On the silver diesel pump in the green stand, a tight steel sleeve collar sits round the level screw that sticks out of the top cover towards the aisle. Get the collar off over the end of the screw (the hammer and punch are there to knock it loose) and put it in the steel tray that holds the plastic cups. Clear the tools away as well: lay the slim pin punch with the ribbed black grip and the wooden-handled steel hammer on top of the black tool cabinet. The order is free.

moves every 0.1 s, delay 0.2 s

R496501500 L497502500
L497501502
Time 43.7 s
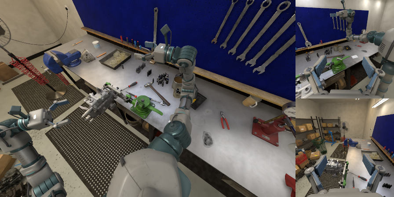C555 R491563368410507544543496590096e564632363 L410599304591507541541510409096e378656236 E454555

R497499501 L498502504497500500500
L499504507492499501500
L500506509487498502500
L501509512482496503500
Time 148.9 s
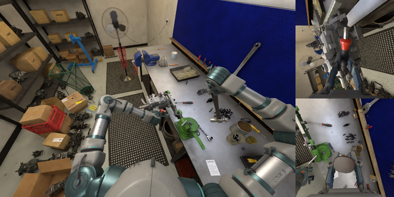C550 R589609357543581540590456493030e616582282 L518685373516562577486578439018e432617341 E508550

R445499517507499519500e509510497
R544492484499498494490e546506460
R561490480498499494490e553508455
R538497488497500495490e535508468
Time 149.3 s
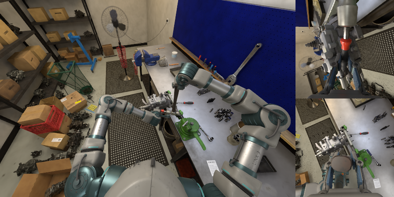C550 R551610368508585552599497489031e602581298 L521685371518562576486578439018e437617339 E509550

R544496488495499487490e531505466
R577493479491500474490e539504453
R604490469488500462500e542506445
R606490465487500459500e540511445
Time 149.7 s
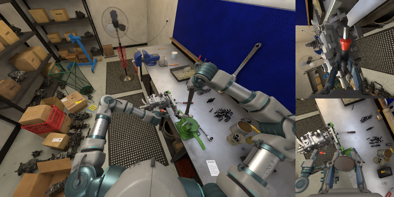C550 R574608362522585548598480491031e612582289 L520685372516562577486578439018e435617340 E508550

R568494476490501473500e530512458
R512498495497501493500
R430503525505501518500
R363507548512500535500e472496540
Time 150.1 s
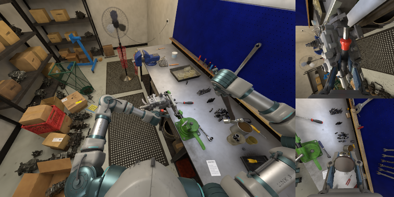C550 R608605351559572537578438497031e621582276 L519685372516562577486578439018e434617341 E508550

R327510559516500545500e463502548
R343507552515499544500e471512537
R445500517506499518500e509511498
R544491484499499494490e546505460
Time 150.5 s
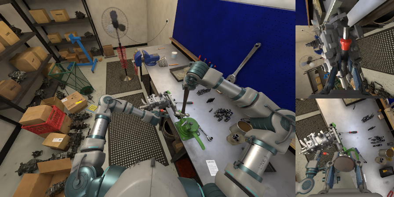C550 R553610368510586550599495490031e605581294 L519685372516562577486578439018e433617340 E508550

R560491479498499493490e552507455
R538497488498499495490e535507468
R545497488495499487490e531504466
R577493479491500474490e539504454
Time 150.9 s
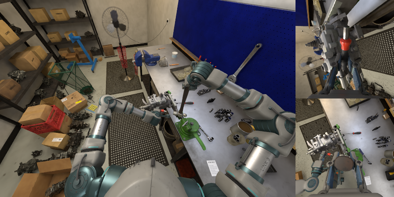C550 R562608365512585551599492491031e609583293 L520685372517562577486578439018e435617341 E508550

R603491468488500462500e542506446
R606489465487500459500e540510445
R569493476490501473500e530512458
R512498496497501493500e514504477
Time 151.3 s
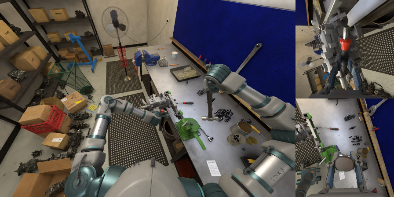C550 R597605355547579541587451495031e618582281 L520685372517562576486578439018e435617340 E508550

R429504525506501518500e490490508
R362508548512500535500e470488535
R327509558515500545500e462499547
R342507552515500545500e471512538
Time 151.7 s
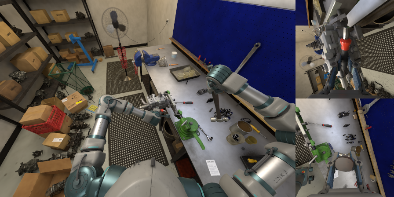C550 R588606357542581541590457493031e615580281 L518685373516562577486578439018e432617341 E508550

R444499518507499518500e510511498
R543492484499498494490e546507461
R561491479498499495490e555510454
R532498490498499498490e534508470
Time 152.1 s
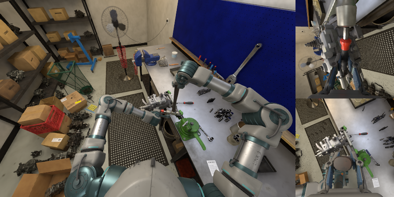C550 R551608369509585552599496490031e601579298 L521685371518562576487578439018e437617339 E509550

R503499501499499501490
R495499505500500501490
hold
hold
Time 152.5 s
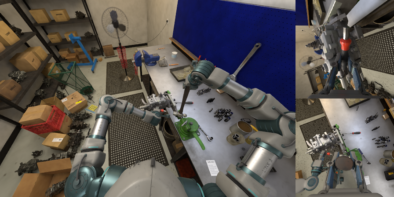C550 R561607365510586551599493491031e608580291 L519685372516562577486578439018e434617340 E508550

R498498500499500499500
hold
hold
hold
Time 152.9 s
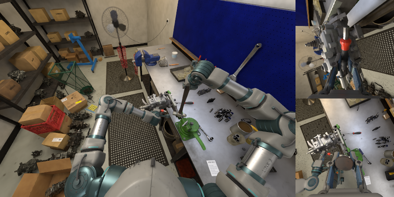C550 R561607365511586551599493491031e609580291 L520685372517562576486578439018e435617340 E508550

hold
R506488499501500501500
R516476497502499502500
R529468497504499503500
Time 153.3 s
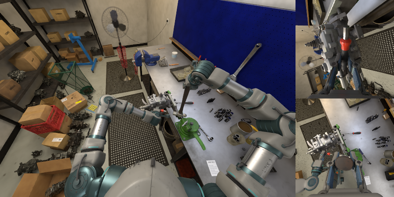C550 R562607365511585551599493491031e609580291 L520685372516562576486578439018e435617340 E508550

R537469501504499504500
R543478512504499503500
R546491523
R547500530
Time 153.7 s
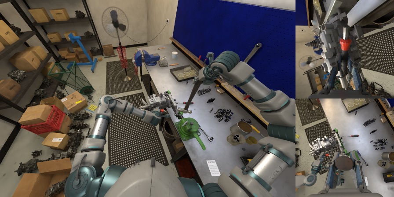C550 R576594365506583555600499492031e615580285 L520685372516562577486578439018e435617340 E508550

R547503531e515513487
R545504531e512511490
R545504530e509511494
R545505530e506511497
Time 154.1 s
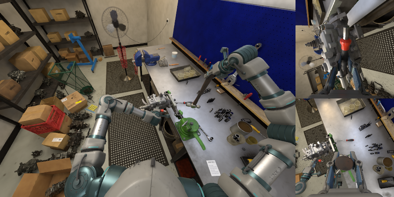C550 R597595376505583555600499492031e617584284 L520685372516562577486578439018e435617340 E508550

R544508530e503511501
R539520527501501500500e507516499
R531533522e512521496
R518545514e519526488
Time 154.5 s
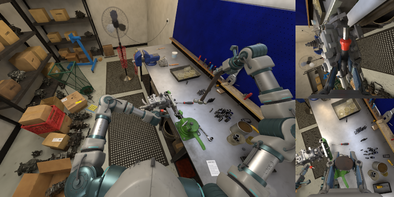C550 R617599388505583556600499492031e614586289 L520685372516562577486578439018e435617340 E508550

R506552507e523528483
R500555502e524529481
R498555500e522528481
R497552500e519526481
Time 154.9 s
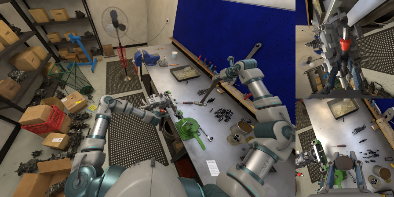C550 R624619393506582557600499491031e617595289 L519685372516562577486578439018e435617340 E508550

R497549501498500501504e515523485
R498547501e513520486
R498544500e512519486
R498532500e511514487
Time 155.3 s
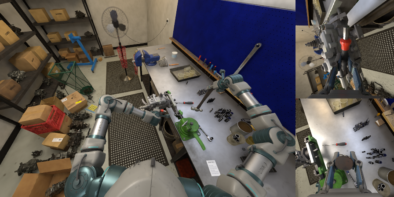C550 R624641393505582557600500492031e622605286 L519685372516562577486578439018e434617340 E508550

R498521500
R498515501
R498514500
R498515501
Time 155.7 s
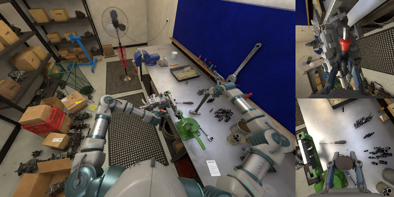C550 R624655393505582556600500492031e624610286 L519685372516562577486578439018e434617340 E508550

R498521500498500500500
R500528501
R501533503496500501500
R501538504
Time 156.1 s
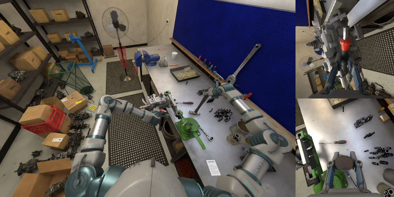C550 R625657394505582557600499492031e625612287 L520685373518562577486579440018e436617341 E508550

R500536503
R501536502496500500500
R501534501
R501532501495500500500
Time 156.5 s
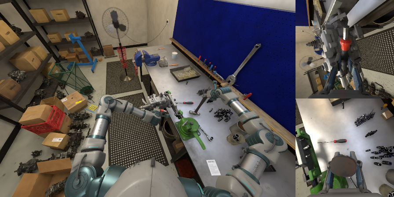C550 R625664394505582556600499492030e625615288 L521685373517562577486579440018e436617342 E508550

R500528502495501500490
R499516502 L500502503
R501504501 L501502502
R501482501 L502502501
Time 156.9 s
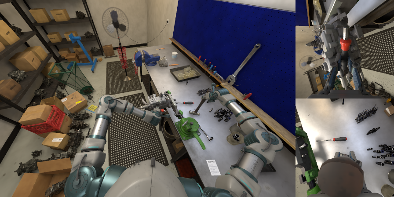C550 R625670395504584554600500492028e624617289 L521685373517562577486578440018e436617341 E508550

R500459500 L503501499
R497441501500499500500 L502499499501499500500
R494440499e506477489 L499499499501498500500
R495440500 L498500501500497500500
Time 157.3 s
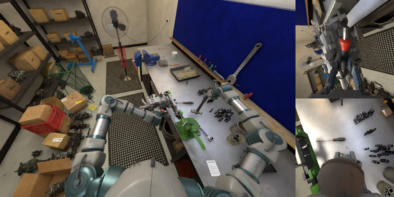C550 R625659393506585552600499491028e622614287 L521685371515562577486578439018e436617339 E508550

R496442501 L498501502500497501500
R496444502 L498502503
R495445501 L497502504
R488447495 L495502504
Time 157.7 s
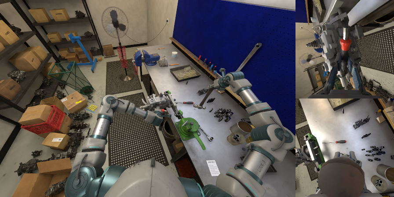C550 R624634393505585552600499492028e620603289 L521684371512562578488578439018e438617340 E508550

R478453488501500499500 L494501503
R466466480500500499500 L494501502
R458479475500500499500 L495501502
R454489472499500499500
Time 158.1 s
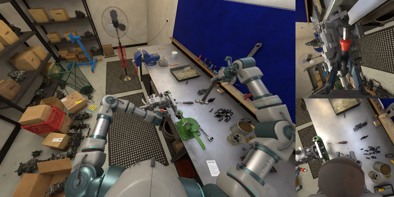C550 R618613389506585552600498491028e617594289 L520684372512562578488578439018e437617340 E508550

R452493472499499498500e517497474
R451495472e515496475
R451495472499500499500
R451495472498500498500
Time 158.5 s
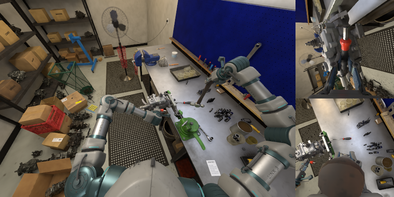C550 R599609376508585553600496492028e620590284 L519685372512562577488578439018e436617340 E508550

R452496474
R454504481499500498500
R457514489
R464523499
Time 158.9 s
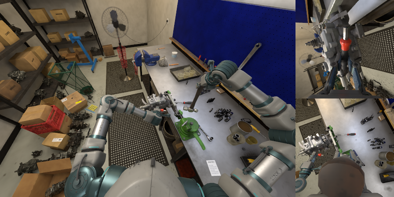C550 R579607364509585552599494492028e619586282 L519684372512562577488578439018e436617340 E508550

R471527506
R478524508e508508495
R483518506498500499500
R490508503
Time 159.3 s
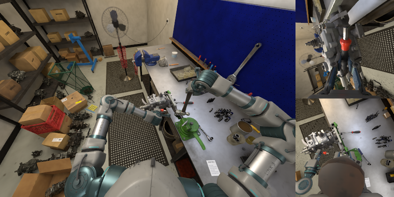C550 R566617363510585552599494492028e615586288 L520684372512562577488578439018e436617340 E508550

hold
hold
R498499502
hold
R519495495498500493500
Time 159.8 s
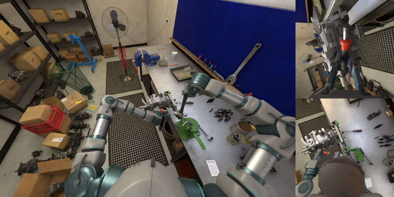C550 R563621364510585551599493492028e613587290 L520685372512562577488578439018e437617340 E508550

R558488483494500480500
R593484473490500466500e536501448
R610486467487500457500e536504444
R588491473488500465500e532510450
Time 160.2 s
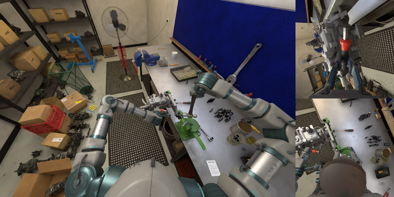C550 R580618359527584547596474493028e617587286 L520685372513562577488578439018e437617340 E508550

R541495487493501484500
R469500511501501507500
R391506536508500528500e481496530
R340509552514500541500e466496547
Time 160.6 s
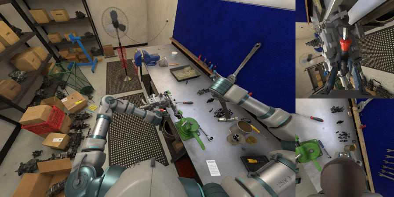C550 R608615350557574537580440497028e623586274 L519684373511562578487578439018e435617341 E508550

R323509556516500549500e464509548
R388504535511500535500e490515519
R505495498502499505500e532509473
R558489481499498496490e556509450
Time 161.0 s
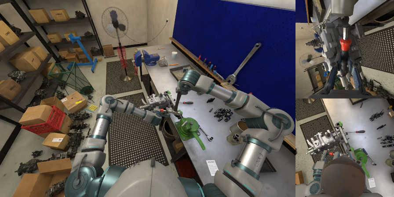C550 R547619369506585552600498491030e605585297 L519685372513562577487578439018e436617340 E508550

R545494485498499499490e545509458
R535498490497499494490
R560495485494500482490
R593492474490500468500
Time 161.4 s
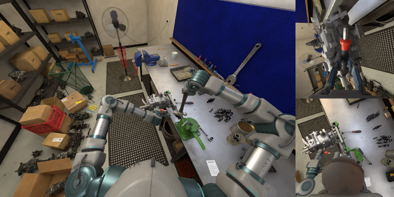C550 R562617364512586550599491492028e611586292 L519685373512562578487578439018e436617341 E508550

R611490466487500459500e541509441
R589491471489500466500e534511448
R542495486493501484500e523511465
R469501511501501506500e503502496
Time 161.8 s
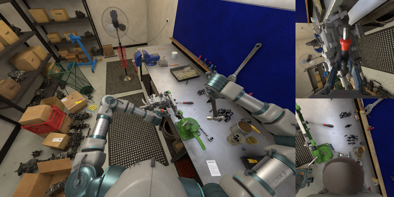C550 R603614352553575540582444496028e621586279 L520685372513562577487578439018e436617340 E508550

R391506537508500526500e481495529
R340509552513500541500e466498547
R324509556516500549500e465510547 L494502504500500499500
R389503534511500535500e490514518
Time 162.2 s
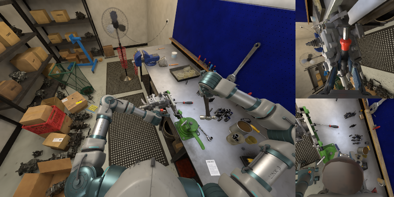C550 R588615357542581541590456495028e615584285 L518685373511562578487578439018e434617341 E508550

R505494498502499504500e532508473
R558489481499498496490e557508449
R546496486499499499472
R536498490497499494500 L496502502
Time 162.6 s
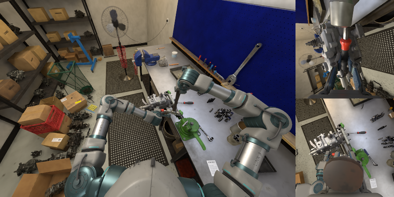C550 R555616366511585552599493491028e606585297 L521685372514562577488578439018e438617339 E509550

R560495484494500482500
R593491474490500468500e541505446
R611489467487500459500e541508441
R589491471488501466500e534512450
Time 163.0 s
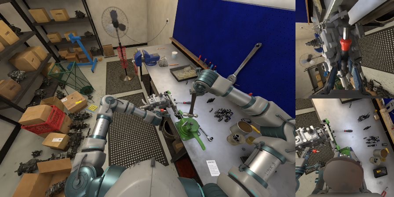C550 R579615359528584547596472493028e615586287 L520685372512562578487579439018e437617339 E508550

R542495485493501484500e524512465
R470501510501501506500e505503494
R392506536509500527500e481495528
R340509553514500541500e466498547
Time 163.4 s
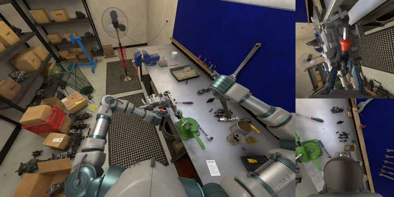C550 R608612350557573537579439498028e623587275 L519685373512562578487579440018e435617341 E508550

R323509557516499549500e463510548
R389503535511499535500e490515519
R506494498502499504500e532508473
R559489481499498496500e557508450
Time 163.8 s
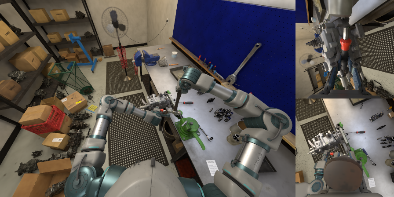C550 R546617369506585552600498491031e605586298 L519685372513562578487579439018e435617340 E508550

R545495485498499498500
R536497489497500493500
R560495484494500482500
R593492474490500469500e543506445
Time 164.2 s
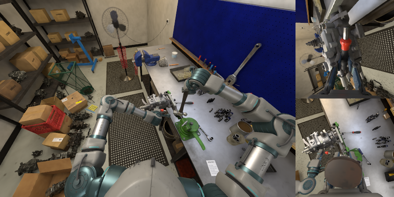C550 R562614364512585551599490492028e610586293 L519685373512562578487579440018e436618341 E508550

R611490467487500459500e542508440
R590491471488501466500e535511448
R543495485493501484500
R470500510501501506500
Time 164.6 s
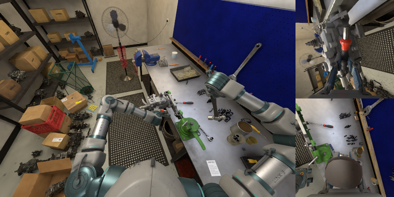C550 R603611352553575540582443497029e621586279 L520685372513562578487579440018e436617340 E508550

R392506536508500527500e481496529 L495502503
R340509553514500542500e465498547
R324509557516500549500e463510547
R389504534511499535500e489515519
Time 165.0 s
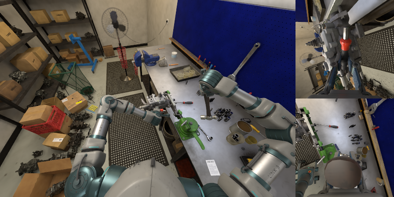C550 R579613359535583543593464494029e615585286 L518685373511562578488579440018e434618341 E508550

R505494498502499504500e532507473
R558489481499498496500
R545495485498499498500
R536497490497500494500
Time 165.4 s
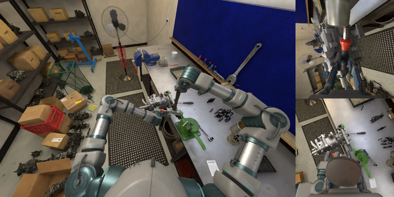C550 R555613366511585552599493491029e605585298 L521685371514562577488578439018e438617339 E509550

R561494485494500482500
R593492474490500468500e544505445
R611491466487500459500e543508440
R590491471488500466500e536511447
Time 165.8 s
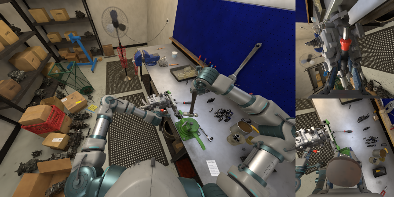C550 R579612359528584547596472493029e615586288 L520685372512562578488579439018e437617340 E508550

R543495485493501484500
R469500510501501506500
R391506536508500527500e480497530
R340509553514500541500e465498547
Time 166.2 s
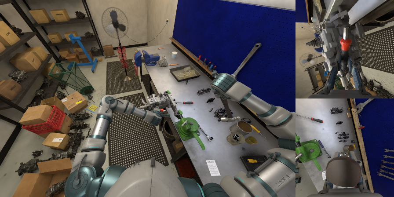C550 R607609350557574537580440497029e622587276 L518685373512562578487579440018e435617341 E508550

R324509557516500549500e463510547
R389504535511499535500e489515519
R505495498502499504500e533510474
R558489481499498496500e558508450
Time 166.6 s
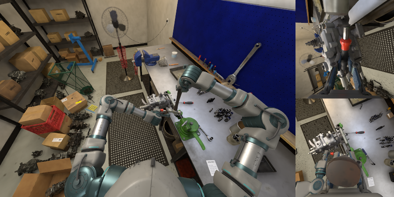C550 R546614369506585552600498491031e604586299 L519685372513562578487579439018e436617340 E508550

R546494485
R514499497499500501500
hold
hold
